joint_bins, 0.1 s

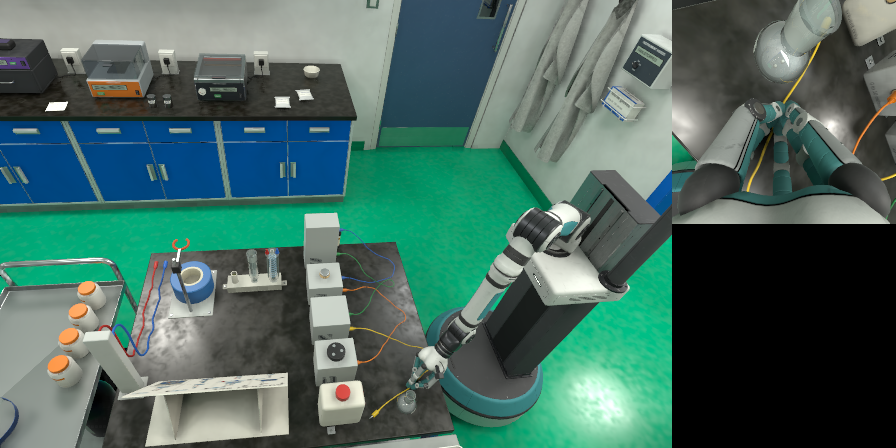R joints -33 58 105 6 -24 105, 606 336 23, 58 32 -75, 26 -94 -20, 2, tips 0 -10 147, 10 -1 151, -1 3 148, -12 7 147, -11 -5 148. Torso joints 727. Base. Camera 1030 849 1330, -14 -69 -71, -99 12 8

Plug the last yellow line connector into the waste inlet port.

128 129 127 128 128 128 0 128 129 127 126 128 126 127 127 127 129 127 127 129 129 127 128 128 128 128
